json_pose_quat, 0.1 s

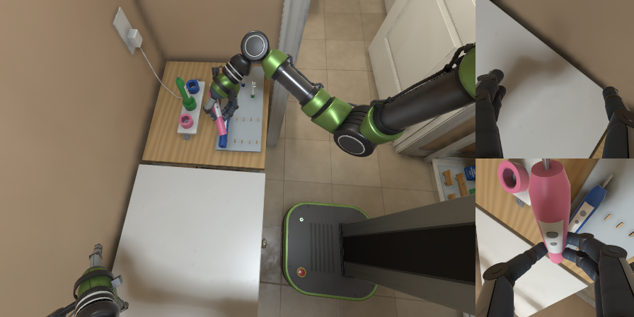R 547 -355 108, 26 28 -93, -77 -52 -37, 18, tips 0 -17 143, 12 20 146, -12 16 146. L 742 134 168, 39 -3 -92, 48 -85 24, 126, tips 0 75 145, 12 -74 147, -12 -74 147. Base. Camera 406 29 761, 9 -34 -93, -99 -10 -7
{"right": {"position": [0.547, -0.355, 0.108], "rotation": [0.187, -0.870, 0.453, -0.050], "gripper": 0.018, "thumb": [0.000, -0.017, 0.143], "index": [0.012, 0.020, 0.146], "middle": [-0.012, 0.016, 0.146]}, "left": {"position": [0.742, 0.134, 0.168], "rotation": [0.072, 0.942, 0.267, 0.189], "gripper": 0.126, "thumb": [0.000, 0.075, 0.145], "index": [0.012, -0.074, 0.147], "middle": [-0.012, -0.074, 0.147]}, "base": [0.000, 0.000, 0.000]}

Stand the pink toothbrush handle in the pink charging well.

{"right": {"position": [0.575, -0.357, 0.119], "rotation": [0.163, -0.911, 0.352, -0.144], "gripper": 0.003, "thumb": [0.000, 0.018, 0.122], "index": [0.012, -0.014, 0.129], "middle": [-0.012, -0.013, 0.131]}, "left": {"rotation": [0.072, 0.942, 0.267, 0.190]}}
